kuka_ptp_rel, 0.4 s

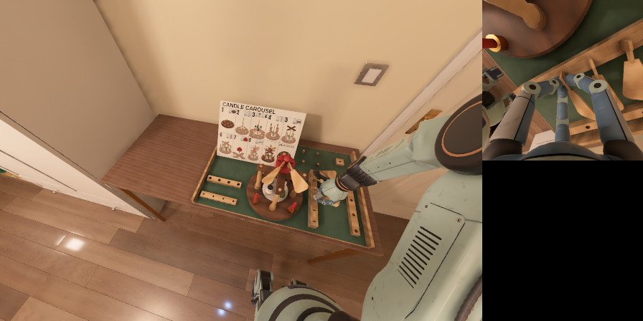R joints 11 31 118 26 28 26, 405 -33 70, 0 19 -98, 50 -85 -16, 1, tips 0 -6 146, 11 7 146, -6 4 146. Torso joints 282. Base. Camera 44 228 743, 57 15 -81, 25 -97 0

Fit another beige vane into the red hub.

PTP_REL {A1 -2.34, A2 -7.42, A3 -0.65, A4 -9.66, A5 7.28, A6 -5.56}
GRIP(0.0)
SET_index({index_x 0.0, index_y 0.3, index_z 0.9})
SET_middle({middle_x -0.7, middle_y 0.8, middle_z 1.6})
